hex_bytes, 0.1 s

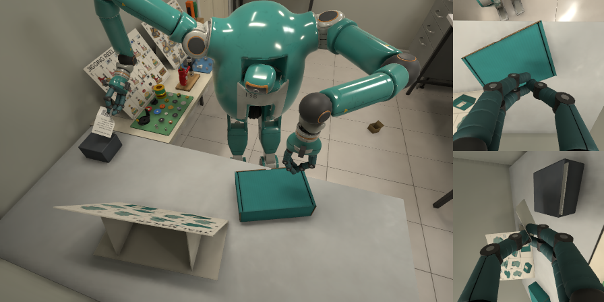R -501 620 745, -25 51 -82, 14 86 49, 0, tips 0 -6 144, 12 4 146, -12 3 146. L 191 595 421, 0 100 0, 93 0 -36, 0, tips 0 5 144, 12 -4 146, -12 -3 146. Base. Camera 1580, -3 77 64, 100 4 0

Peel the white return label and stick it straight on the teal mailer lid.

7197A88798537E17F0FFF800800800800800800800800800800800800800800800FFF800800800800800800800800800800800800
